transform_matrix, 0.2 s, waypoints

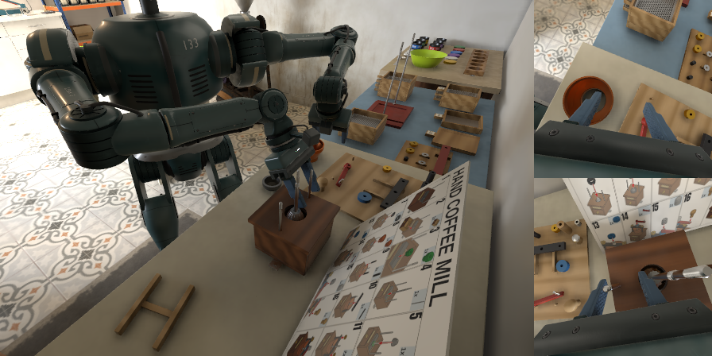R 434 203 114, 43 25 -87, 49 -87 0, 54. L 215 423 96, -32 39 -86, 78 63 -1, 74. Base. Camera 804 -62 512, -72 32 -62, 42 91 -2
right matrix: 0.755 0.493 0.432 0.434 0.427 -0.870 0.247 0.203 0.497 -0.002 -0.868 0.114; gripper: 0.054
left matrix: -0.540 0.778 -0.321 0.215 0.675 0.628 0.388 0.423 0.504 -0.008 -0.864 0.096; gripper: 0.074
base: 0.000 0.000 0.000

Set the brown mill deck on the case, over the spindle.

right matrix: 0.754 0.494 0.433 0.428 0.428 -0.869 0.246 0.200 0.498 0.000 -0.867 0.136
left matrix: -0.540 0.778 -0.321 0.215 0.675 0.628 0.388 0.423 0.504 -0.007 -0.864 0.096
